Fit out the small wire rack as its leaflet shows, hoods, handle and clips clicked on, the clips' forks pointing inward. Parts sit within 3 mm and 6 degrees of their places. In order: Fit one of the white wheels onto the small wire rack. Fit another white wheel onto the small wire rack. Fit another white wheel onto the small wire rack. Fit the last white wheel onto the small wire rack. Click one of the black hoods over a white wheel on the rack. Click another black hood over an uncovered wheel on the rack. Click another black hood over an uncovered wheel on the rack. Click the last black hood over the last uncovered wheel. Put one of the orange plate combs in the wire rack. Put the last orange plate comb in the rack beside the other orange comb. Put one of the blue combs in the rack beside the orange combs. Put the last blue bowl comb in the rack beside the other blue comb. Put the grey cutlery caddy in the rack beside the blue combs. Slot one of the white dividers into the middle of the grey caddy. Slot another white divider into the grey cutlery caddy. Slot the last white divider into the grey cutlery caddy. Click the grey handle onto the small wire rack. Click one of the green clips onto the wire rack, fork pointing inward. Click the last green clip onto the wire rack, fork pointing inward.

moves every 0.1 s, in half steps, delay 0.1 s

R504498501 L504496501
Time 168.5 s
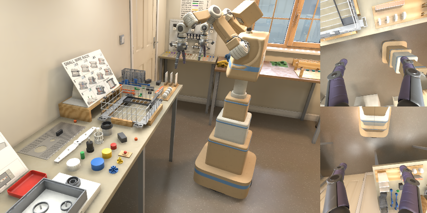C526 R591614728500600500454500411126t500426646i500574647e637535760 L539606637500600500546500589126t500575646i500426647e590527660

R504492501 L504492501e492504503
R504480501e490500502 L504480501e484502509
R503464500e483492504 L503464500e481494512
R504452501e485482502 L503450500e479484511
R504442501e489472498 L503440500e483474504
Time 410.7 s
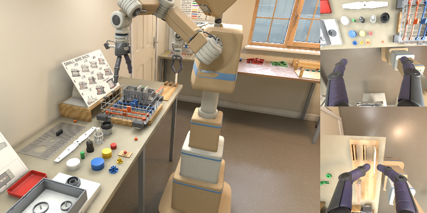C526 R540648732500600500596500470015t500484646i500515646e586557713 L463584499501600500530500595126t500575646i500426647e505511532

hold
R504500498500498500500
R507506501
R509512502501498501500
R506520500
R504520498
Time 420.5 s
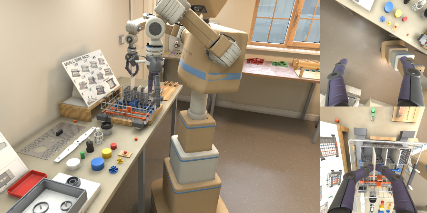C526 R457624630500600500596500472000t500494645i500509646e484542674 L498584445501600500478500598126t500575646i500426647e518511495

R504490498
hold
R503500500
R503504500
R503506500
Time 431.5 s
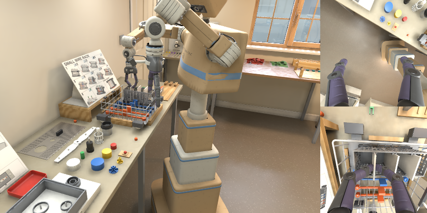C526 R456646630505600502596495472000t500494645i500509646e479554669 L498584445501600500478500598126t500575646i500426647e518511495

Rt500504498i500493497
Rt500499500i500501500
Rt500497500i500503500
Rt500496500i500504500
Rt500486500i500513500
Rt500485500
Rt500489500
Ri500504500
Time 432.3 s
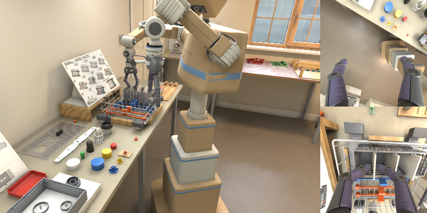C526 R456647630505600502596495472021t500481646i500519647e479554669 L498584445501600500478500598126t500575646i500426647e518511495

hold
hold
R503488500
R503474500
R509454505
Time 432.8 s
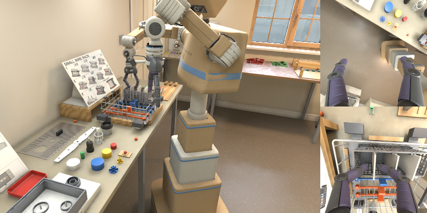C526 R456646630505600502596495472029t500477646i500523647e479554669 L498584445501600500478500598126t500575646i500426647e518511495

R516440515
R533454535500502500500
R551484557
R566512570500504500500
R569528576
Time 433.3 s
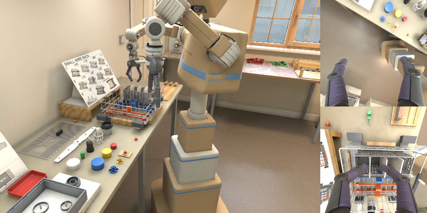C526 R462636637504600501596496471029t500477646i500523647e485550678 L498584445501600500478500598126t500575646i500426647e518511495

R572538578500502503500
R571540574500502503500
R572540575
R571538574499502501500
R571538574500504503500
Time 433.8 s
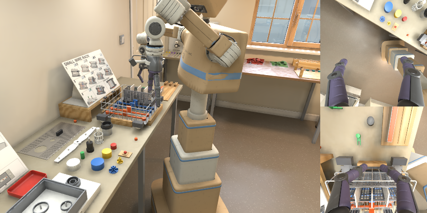C526 R480646657503600501595498469030t500477646i500523647e504556697 L498584445501600500478500598126t500575646i500426647e518511495

R572540575500504503500
R571540574
R569540576500502503500
R557538562500502503500
R546538547500502503500
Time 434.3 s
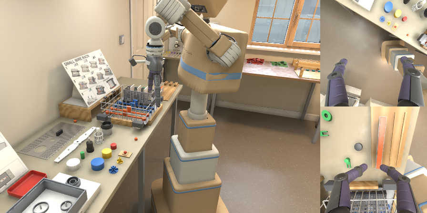C526 R498657676501600500594499467030t500477646i500523647e530559707 L498584445501600500478500598126t500575646i500426647e518511495

R528530528
R515520513
R506510503
hold
R503498497
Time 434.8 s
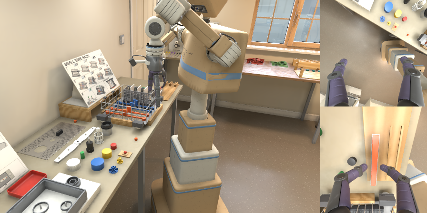C526 R504665683500600500594500466030t500477646i500523647e536558708 L498584445501600500478500598126t500575646i500426647e518511494

R503498497
hold
hold
hold
R503502500
R506510500499502501500
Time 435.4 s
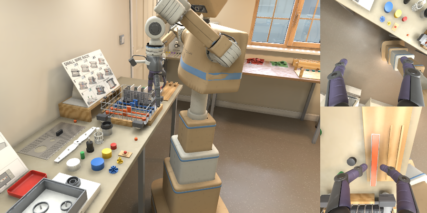C526 R504665683500600500594500466030t500477646i500523647e536558708 L498584445501600500478500598126t500575646i500426647e518511495

R507522501
R506530500
R504528498
R501518499
R501508499
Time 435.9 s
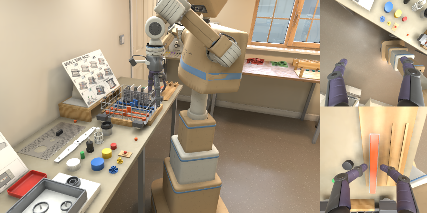C526 R505672683500600500594500465030t500477646i500523647e532559707 L498584445501600500478500598126t500575646i500426647e518511494

hold
hold
hold
Rt500504500i500495500
hold
Rt500504500i500495500
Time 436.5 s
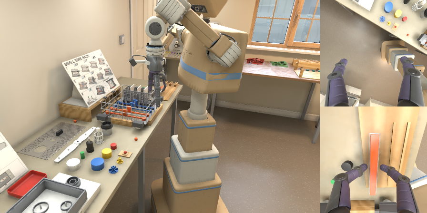C526 R505673683500600500594500465028t500477646i500523647e531560707 L498584445501600500478500598126t500575646i500426647e518511495

Rt500504500i500495500
Rt500504500i500495500
Rt500504500i500495500
Rt500502499i500496498
Rt500513495i500480491
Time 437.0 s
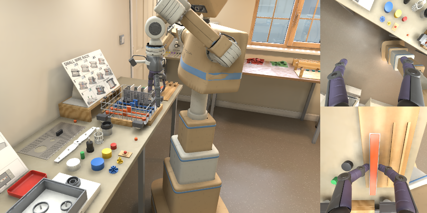C526 R505673683500600500594500465017t500483646i500517647e531560707 L498584445501600500478500598126t500575646i500426647e518511495

Rt500523488i500466480
Rt500528484i500460474
Rt500527485i500461475
Rt500527485i500460475
R501494499
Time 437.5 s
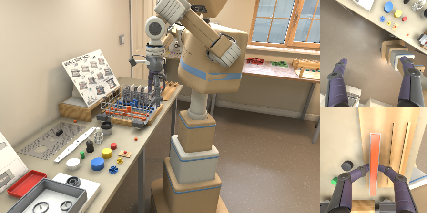C526 R505673683500600500594500465013t500485645i500515646e531560707 L498584445501600500478500598126t500575646i500426647e518511495

R499480499
R487462494
R461446487500498500500
R435436477
R417432466
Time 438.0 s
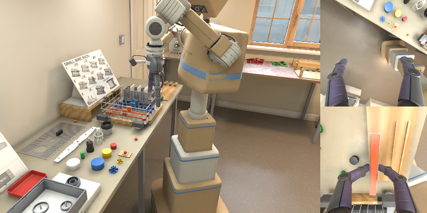C526 R499665682499600500594500466013t500485645i500515646e533559708 L499584445501600500478500598126t500575646i500426647e518511494

R416432459
R419424452
R436416448501498499500
R449404446
R460400443
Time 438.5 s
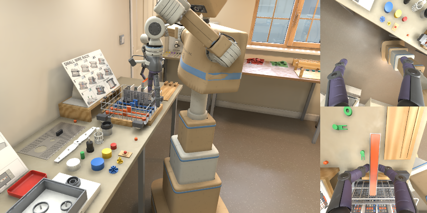C526 R479646671500600500594500466013t500485645i500515646e518558704 L498584445501600500478500598126t500575646i500426647e518511495

R467406438
R472410429500498500500
R483418417
R495434404
R508454395500498497500
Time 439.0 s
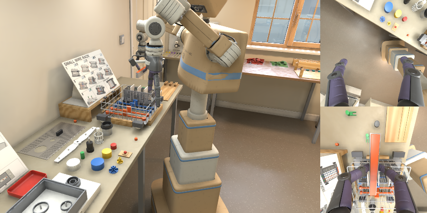C526 R471623653499600500594501467013t500485645i500515646e504545695 L498584445501600500478500598126t500575646i500426647e518511495

R521468387
R535484383
R542496387499498499500
R551506390
R555512394
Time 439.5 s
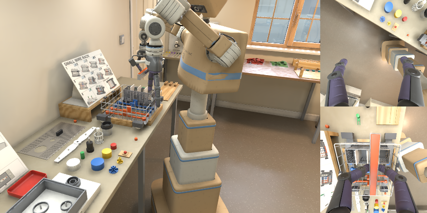C526 R478618625499600501595501468013t500485645i500515646e487535676 L498584445501600500478500598126t500575646i500426647e518511495

R561516396497498497500
R563522400
R566532403499498499500
R562540413
R548548438497498500500
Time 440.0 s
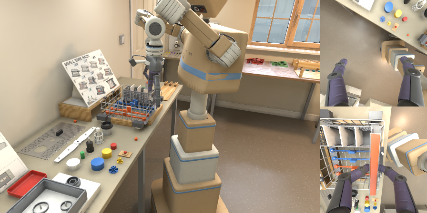C526 R493625599500600501595501470013t500485645i500515646e475535646 L498584445501600500478500598126t500575646i500426647e518511495

R531550463
R516540485
R505522497
R503508503
R503502503
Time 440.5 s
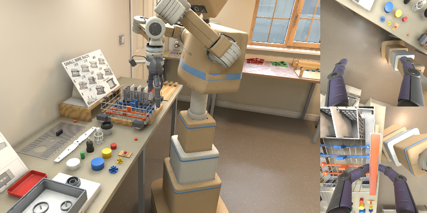C526 R498635591500600500595500470013t500485645i500515646e472544631 L498584445501600500478500598126t500575646i500426647e518511495

hold
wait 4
R501498501
R497498500499500499500
R493500499497500497500
R496502499
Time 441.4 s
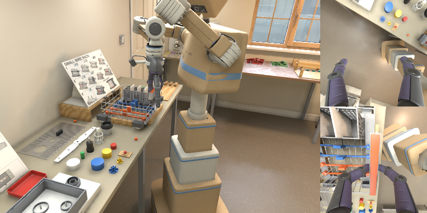C526 R497635591500600500595500470013t500485645i500515646e472545632 L498584445501600500478500598126t500575646i500426647e518511495

R500504500
R503504503
R503506503
R503508503
R501508501
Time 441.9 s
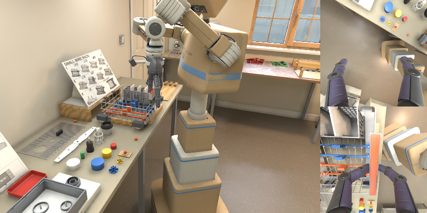C526 R497637591501600499595499470013t500485645i500515646e472547633 L498584445501600500478500598126t500575646i500426647e518511495

R501508501
R501506501
R503508503
R503508503
R501508501
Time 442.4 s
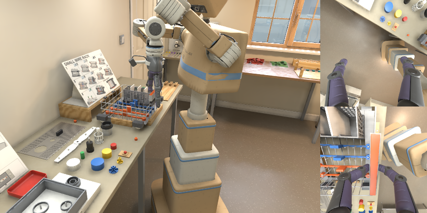C526 R497640591501600499595499470013t500485645i500515646e472549633 L498584445501600500478500598126t500575646i500426647e518511495

R501506501
R501506501
R501506501
hold
hold
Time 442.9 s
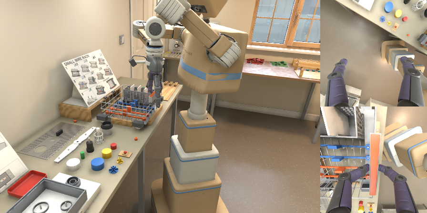C526 R497642591501600499595499470013t500485645i500515646e471551633 L498584445501600500478500598126t500575646i500426647e518511495

hold
R503504503
R503510503
R503516503
R503522503
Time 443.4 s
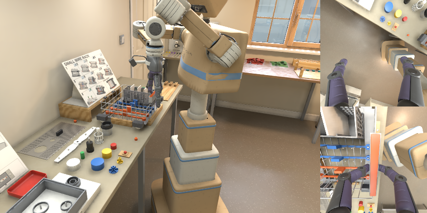C526 R497643591501600498595499470013t500486644i500515646e471552633 L499584445501600500478500598126t500575646i500426647e518511495

R503522503
hold
R501510501
R501496501
R501492501
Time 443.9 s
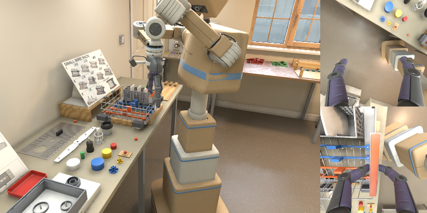C526 R497643591501600499595499470013t500486644i500515645e471552633 L499584445501600500478500598126t500575646i500426647e518511495

R501492501
R501490501
hold
hold
hold
R503494503t500518492i500472486
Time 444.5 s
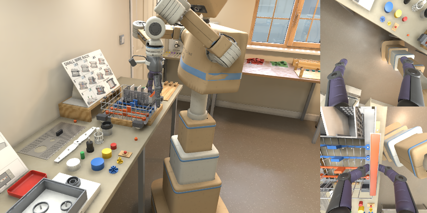C526 R497642591501600499595499470013t500485644i500515646e471551633 L498584445501600500478500598126t500575646i500426647e518511495

Rt500504499i500493498
Rt500499500i500501500
R501494501t500497500i500503500
Rt500496499i500504499
hold
Rt500499500
Rt500498500i500503500
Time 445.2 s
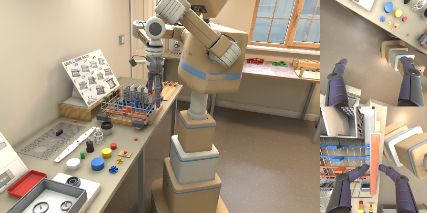C526 R497642591501600499595499470022t500481644i500519646e471551633 L498584445501600500478500598126t500575646i500426647e518511495

R503494503t500498501
R503482503t500497501
R503464503
R499440507t500498501i500501501
R495430520
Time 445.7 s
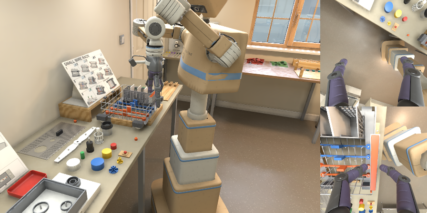C526 R497637591501600499595499470028t500478645i500522646e472548633 L498584445501600500478500598126t500575646i500426647e518511495

R487444545
R480472571
R472500591
R470522599
R469530601500498500500
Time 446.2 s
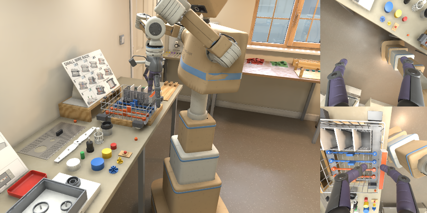C526 R491629607501600498595499470030t500476646i500523647e475541652 L498584445501600500478500598126t500575646i500426647e518511495

R467532602501498501500
R469532601
R469530598
R469530598501498501500
R469532601
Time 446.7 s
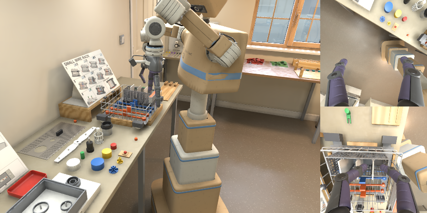C526 R482638633501600499596498471030t500476646i500523647e487550680 L498584445501600500478500598126t500575646i500426647e518511495

R470530597
R467530600
R469530598502498504500
R470532597
R470538594
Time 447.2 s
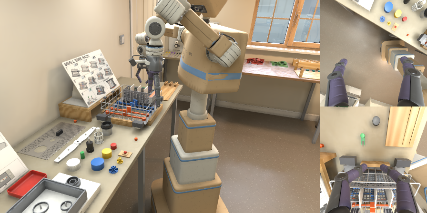C526 R474647660501600499596499472030t500476646i500523647e504556696 L498584445501600500478500598126t500575646i500426647e518511495

R472550582
R478568561
R485580540
R492576517
R499560501
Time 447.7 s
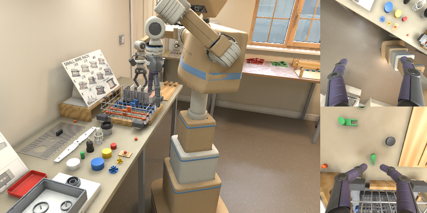C526 R468664677501600499596498472030t500476646i500523647e507561698 L498584445501600500478500598126t500575646i500426647e518511495

R503538494
R503520494
R501508496
hold
hold
